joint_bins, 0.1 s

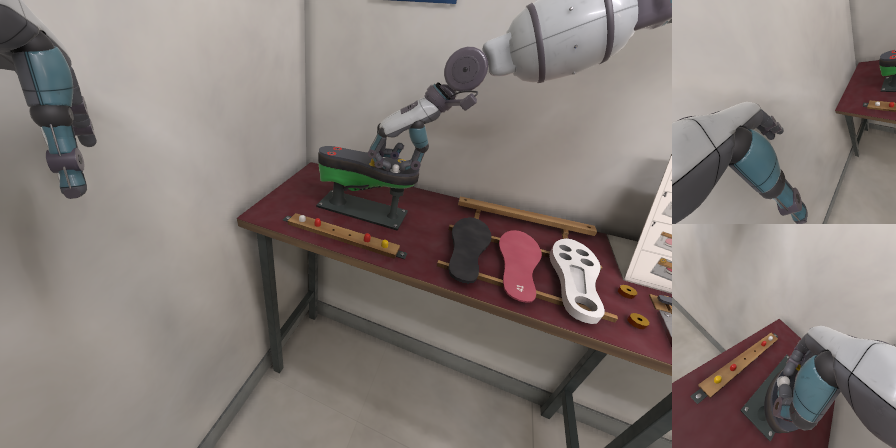R joints 109 65 -125 106 98 -28 -17, 627 -302 159, -1 -1 -100, 65 76 -2, 7, tips 24 38 133, 26 78 136, 9 54 93. L joints 34 31 -3 136 32 -115 26, 537 270 335, 0 0 -100, -100 0 0, 119, tips 21 13 152, 30 -130 154, 6 -130 154. Torso joints 553. Base. Camera 86 195 497, 69 -43 -58, -50 -86 4

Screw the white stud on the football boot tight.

117 128 143 122 145 116 98 16 128 128 128 128 128 128 128 128 128 128 128 128 128 128 128 128 255 128 128 128 128 128 128 128 128 128 128 128 128 128
